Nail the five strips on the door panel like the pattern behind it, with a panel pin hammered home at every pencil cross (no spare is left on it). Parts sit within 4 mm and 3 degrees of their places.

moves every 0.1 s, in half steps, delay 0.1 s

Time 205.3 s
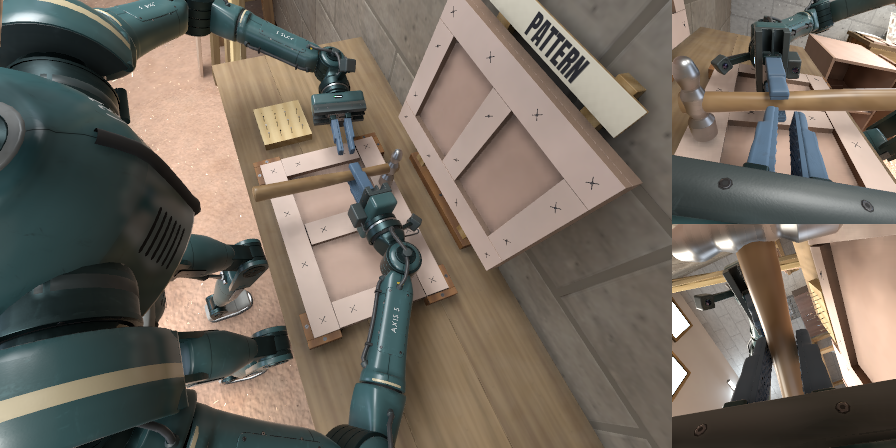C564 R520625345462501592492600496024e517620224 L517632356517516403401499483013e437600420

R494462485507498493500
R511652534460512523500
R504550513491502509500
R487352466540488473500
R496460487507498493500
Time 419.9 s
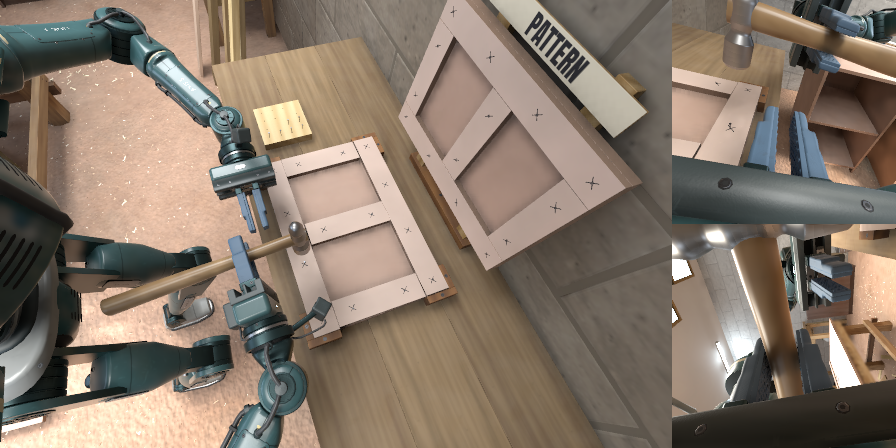C564 R476633302465504594492599493023e455621187 L477632310533517407406499466013e401609408

R500422502500502498500
R491398493505498491500
R496456497505498493500
hold
hold
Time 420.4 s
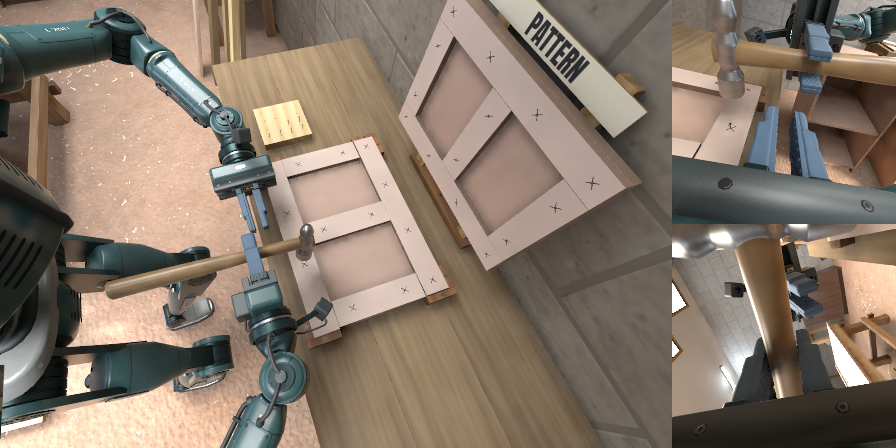C564 R476621302465505594494600493023e458616185 L477632310533517407406499466013e401609408

R482446481518492484500
R472428470529488478500
R496566501491498507500
R521692535456510538500
R505548509490502511500
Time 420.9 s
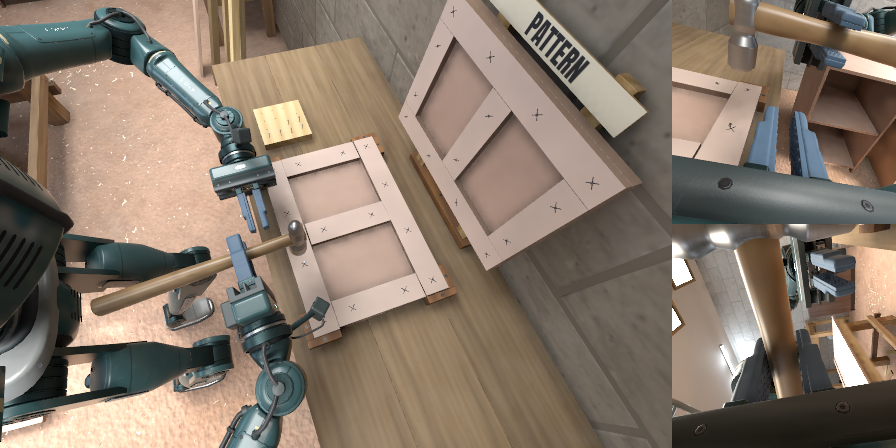C564 R474627301462504593493599493023e456620187 L477632310533517407406500466013e401609408

R480354469535492467500
R491466491505498491500
R518650531462508529500
R507546509491502509500
R480352469537492469500
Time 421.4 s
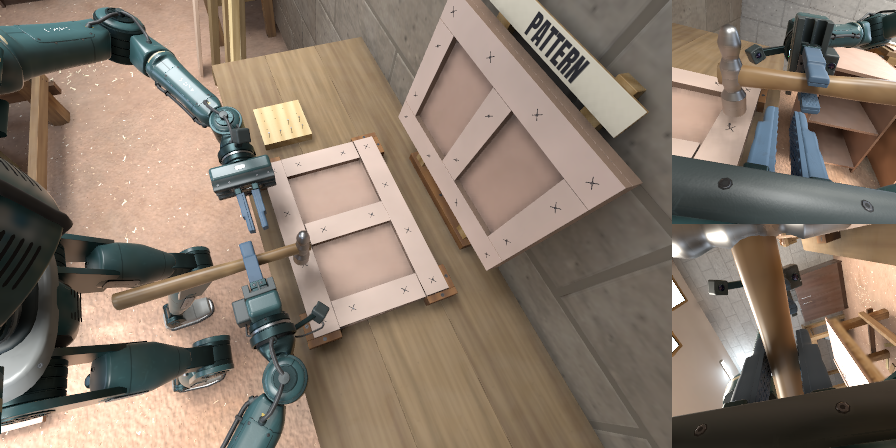C564 R475635303463507593488599488025e456620186 L477632311533517407406499466013e401609408

R490462488507498493500
R518650531464508529500
R509542509493502509500
R480352469537492467500e495464467
R489464490505498493500
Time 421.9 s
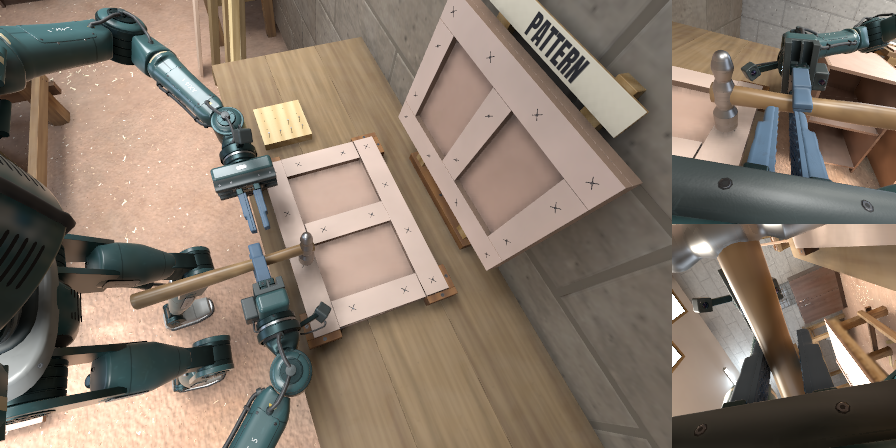C564 R473619299462499592498600500023e456617183 L477632311533517407406499466013e401609408

R518646531464508527500
R509542509493502509500
R480354469537492469500
R490462488507498493500
R518650531464508529500
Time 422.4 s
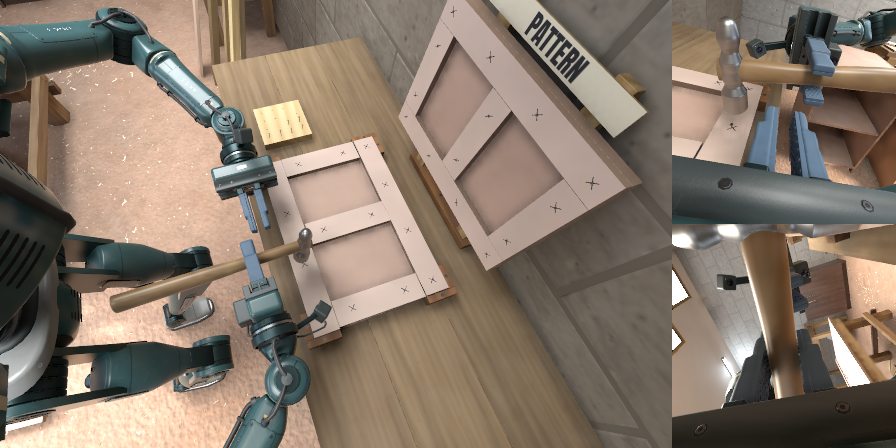C564 R473621299462502593498600497023e456617184 L476631310533517407406500466013e401609408

R507540509493502509500
R480352469537492467500
R490460488507498491500
R518650531464508529500
R509542511492502511500
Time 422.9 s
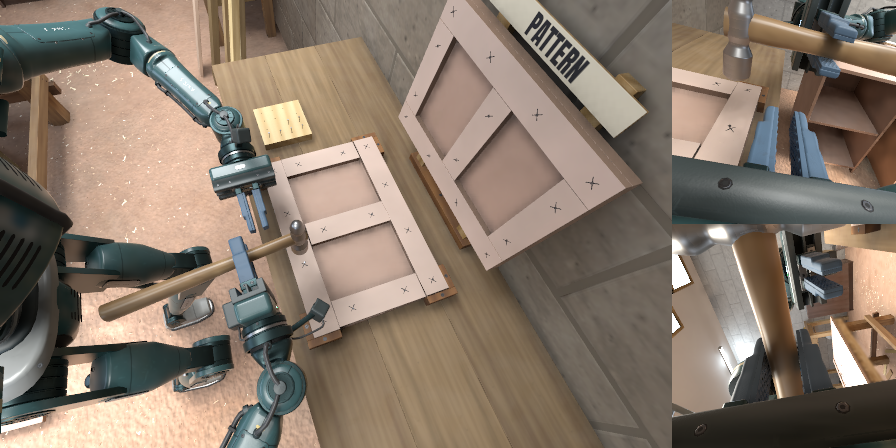C564 R475633302463506593488599489024e456620187 L477632310533517407406499466013e401609408

R480354471535492469500
R490462488505498491500
R516650529464508527500
R509546509492502511500
R480352471537492469500
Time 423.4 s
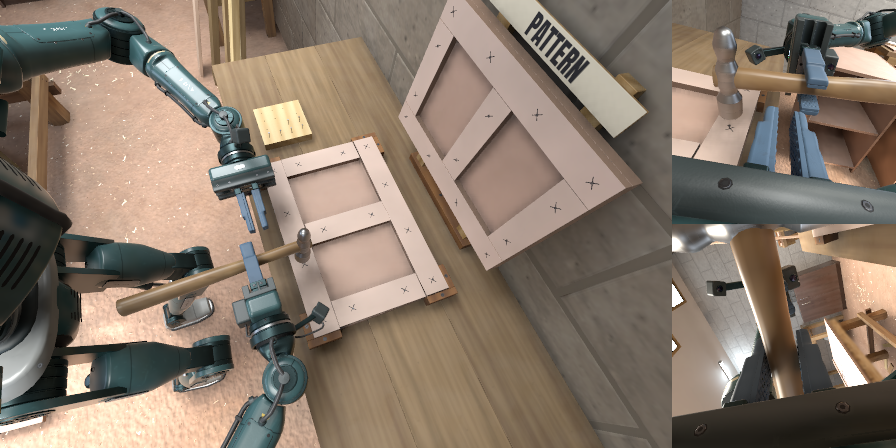C564 R475631302463504593490599492025e456620186 L477632311533517407406499466013e401609408

R490460488505498491500
R518648531462510529500
R518590529473510522500
R494414499506502483500
R486392486511498481500
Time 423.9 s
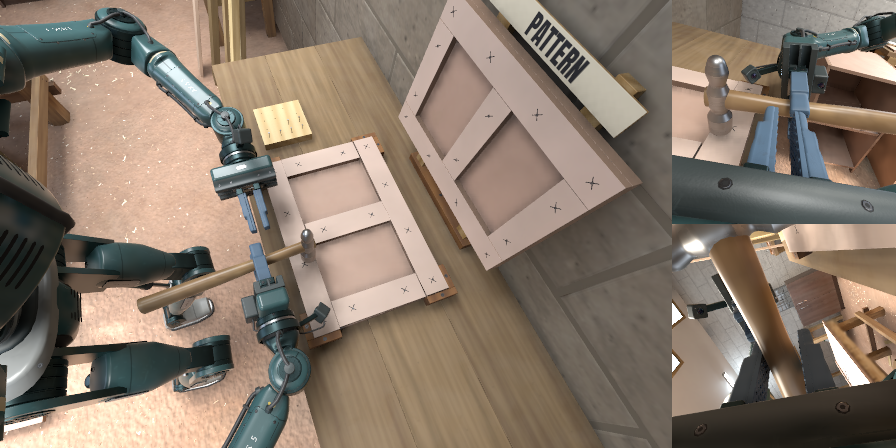C564 R474627303465508593491599488024e457617185 L477632311533517407406499466013e401609408

R495450493
hold
hold
R498496500503500496500
hold
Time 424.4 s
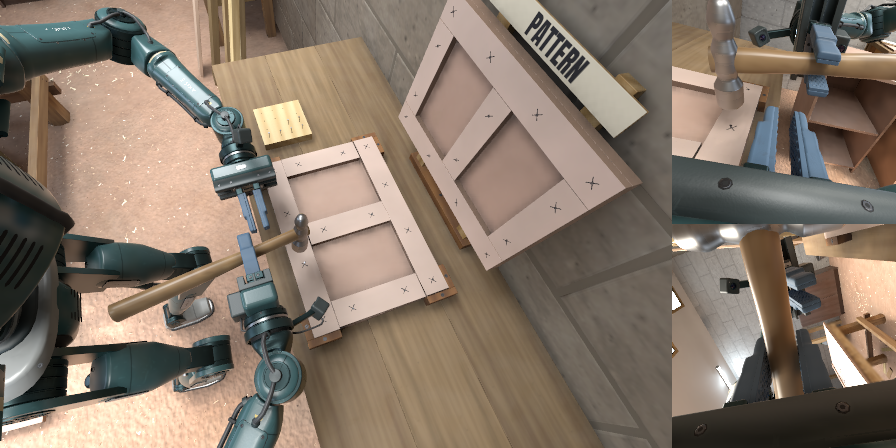C564 R474621302465507593495599491024e458615184 L477632310533517407406499466013e401609408

R498480486509500491500
R492450458525500479500
R500508470511506493500
R524646517465514531500
R521626525468510530500
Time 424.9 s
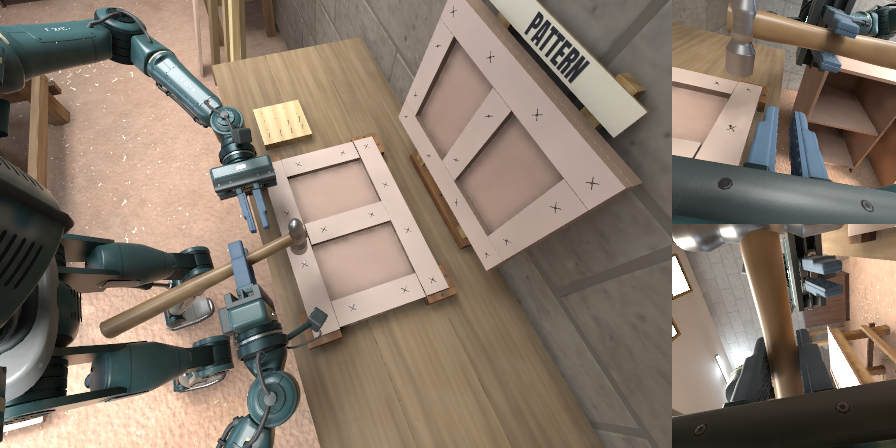C564 R474622297468503595498600496023e454616182 L477632310533517407406500466013e401609408

R488426484521496481500
R482398473526494473500
R508570515480504513500
R517606525474506527500
R490424484523494483500
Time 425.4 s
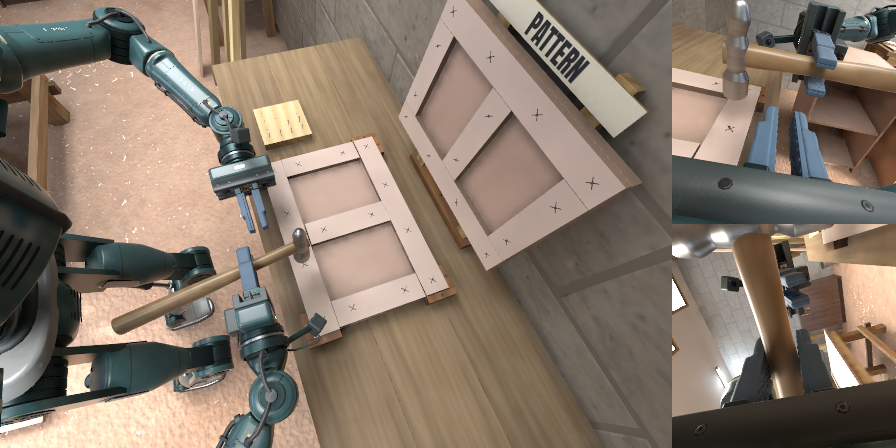C564 R476634300470510595488598487024e454618183 L477632311533517407406499466013e401609408

R481396475526494475500
R506566515480506513500
R517606525474508525500
R490426484523494481500
R481398475526492475500
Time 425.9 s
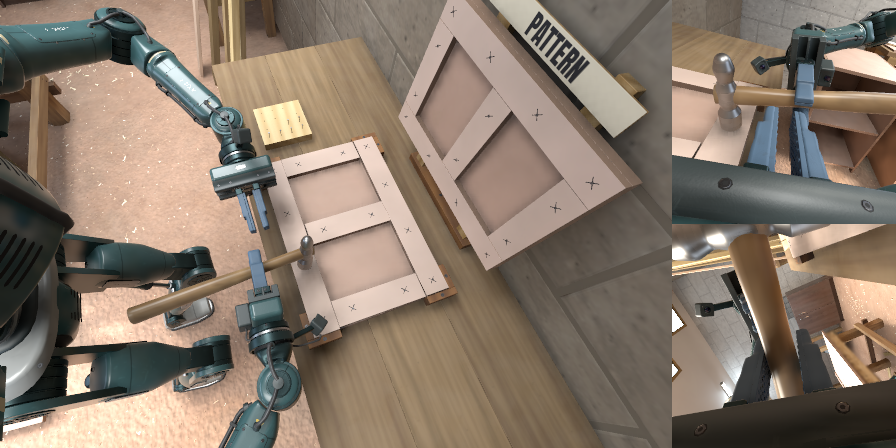C564 R476632299470508595490599488024e453616181 L477632311533517407406499466013e401609408

R508568515480504513500
R519606525474508525500
R490424484523494481500
R482396473526492475500
R508570517478506515500
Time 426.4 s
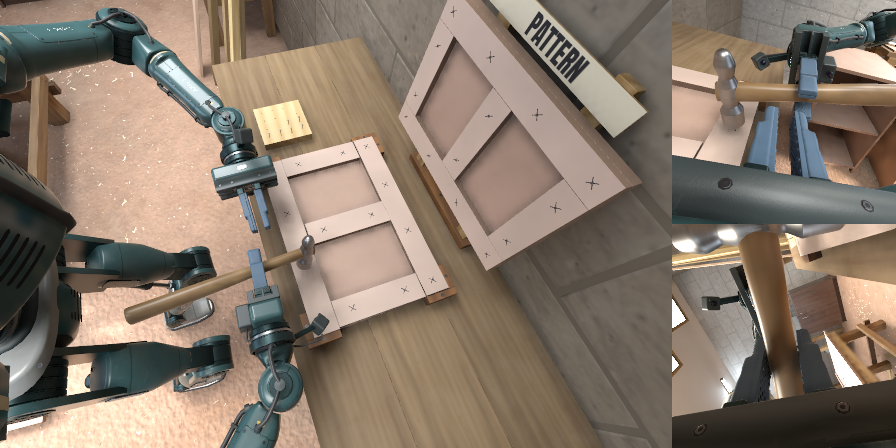C564 R474621297468502595499600497024e453614179 L477632310533517407406499466013e401609408

R516604527474508527500
R490426484523494481500e492484483
R482398473526492473500
R508568515480504513500
R517606525474508525500
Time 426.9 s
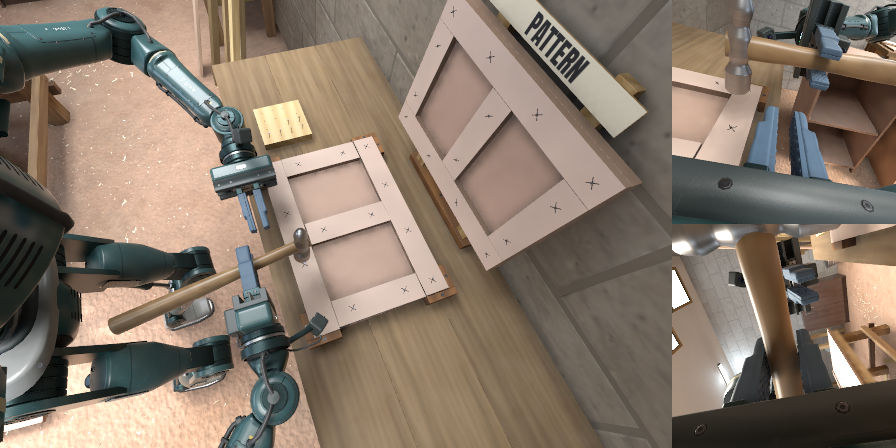C564 R474623297469504595498600495023e454616181 L476632310533517407406500466013e401609408

R490428484521496483500
R481396475524494475500
R508568517480504513500
R518606527474506525500
R490426484523494481500
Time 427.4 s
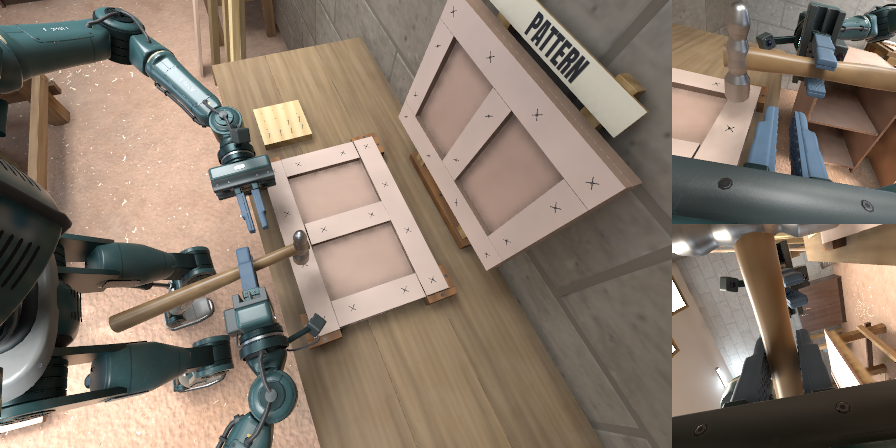C564 R476635300470511595489598485024e455617183 L477632310533517407406499466013e401609408

R480396473526494475500
R508568515480506513500
R522620533466510529500
R503474510496504497500
R486390486511500477500
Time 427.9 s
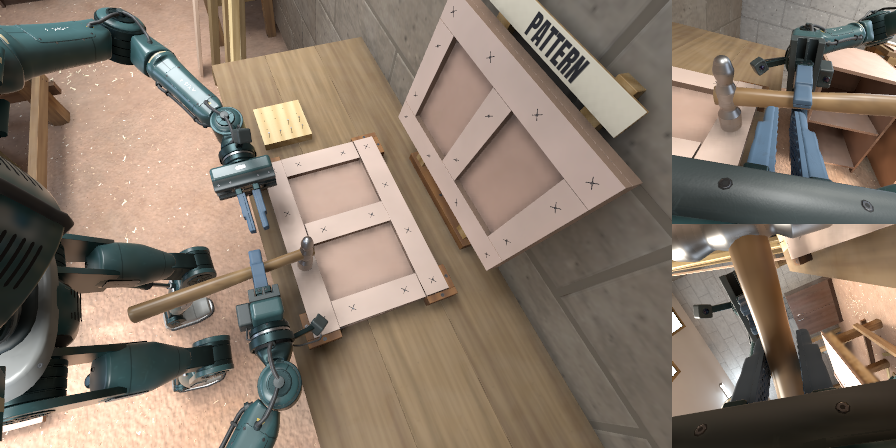C564 R476634301472512595489598484024e455615182 L477632311533517407406499466013e401609408

R487422490511498481500
hold
hold
hold
R492470487515492492500
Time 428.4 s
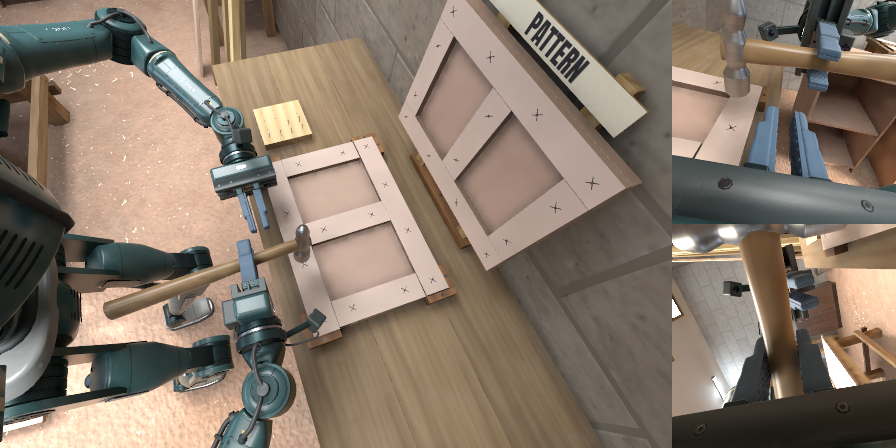C564 R474621299472509596498599490023e455612179 L477632310533517407406499466013e401609408

R489468478524488489500
R507576507490500517500
R525666536458512541500
R507536509491502509500
R480378471533492468500
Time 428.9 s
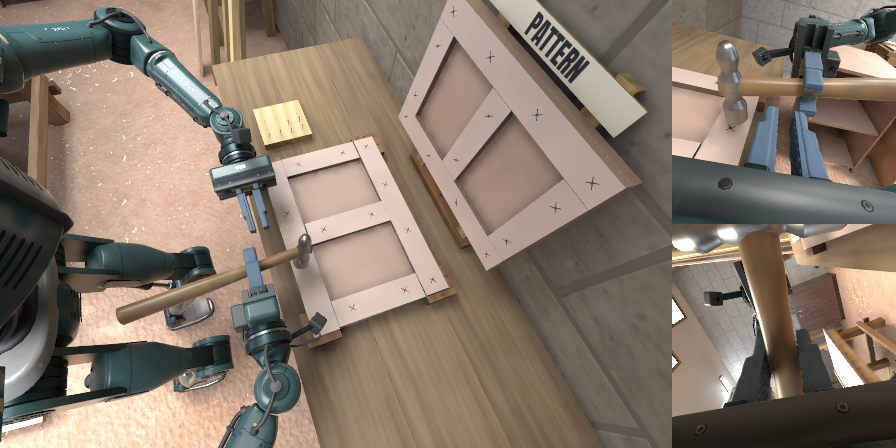C564 R476636301470511595487598484025e455617183 L477632311533517407406499466013e401609408

R491470491505498495500
R516620529468508530500
R507532509493502509500
R482376471533492468500
R491468489505498493500
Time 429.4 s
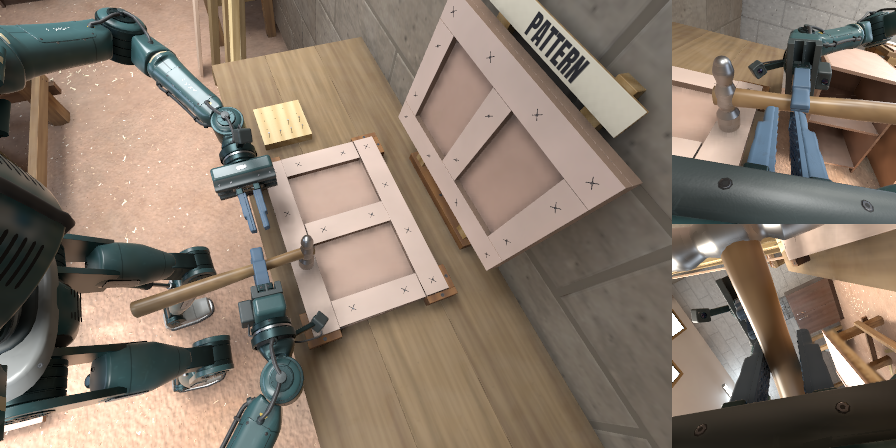C564 R474623297468504595496600494023e454614180 L477632310533517407406499466013e401609408

R516620529468508528500
R507534509495502509500
R482378471535492467500
R491468489505498491500
R518624531464510529500
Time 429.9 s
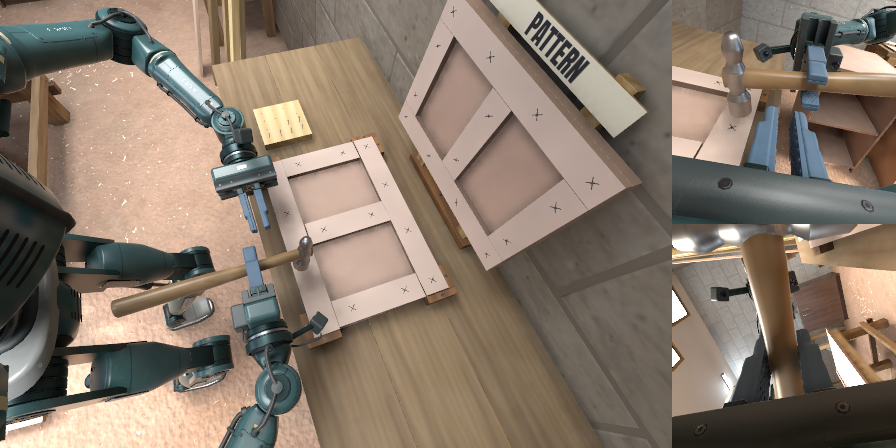C564 R474625298469507595496600492023e454614180 L476632310533517407406500466013e401609408

R513556524478508515500
R491404493512500475500
R482392483515498476500
R491454493
R500492500505500497500
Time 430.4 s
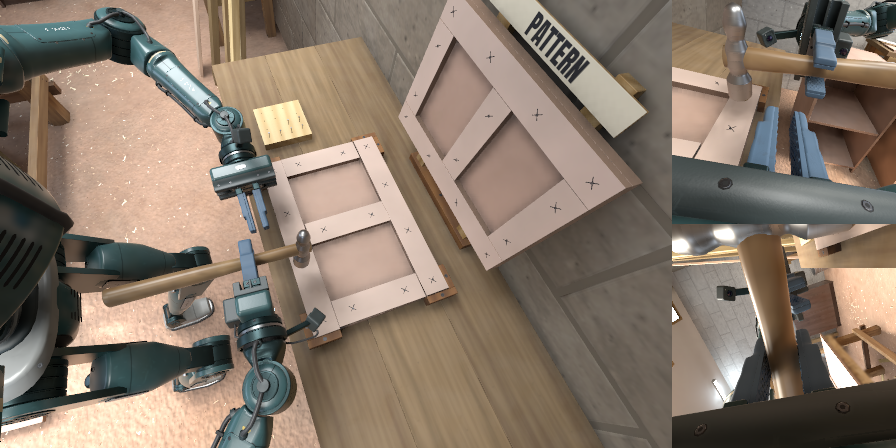C564 R474621299472511595498599488023e456611179 L477632310533517407406500466013e401609408

hold
hold
R509500507 L499500520508500503500
R516500512502498498500 L500502542517500506500
R520500517 L501504565525500508500
